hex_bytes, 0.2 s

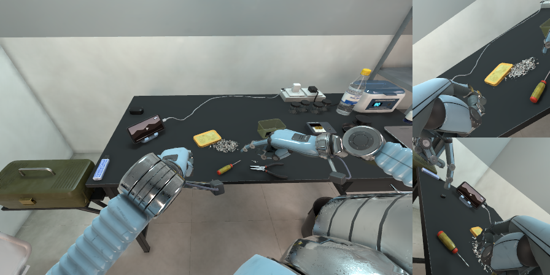R 190 436 390, -10 99 7, -79 -13 61, 0, tips 34 119 86, 31 167 127, 6 62 69, -9 58 63, -21 57 57. L -55 414 301, 10 99 -6, 10 -7 -99, 0, tips 34 -119 85, 32 -167 127, 6 -63 69, -9 -58 62, -21 -58 56. Camera 1275, 0 66 75, 100 0 0

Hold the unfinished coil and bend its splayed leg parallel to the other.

72779A7FA7B78097CDFFF8008008008008008008008008008008008008008008009C672884F7CC8259C4FFF800800800800800800800800800800800800800800800
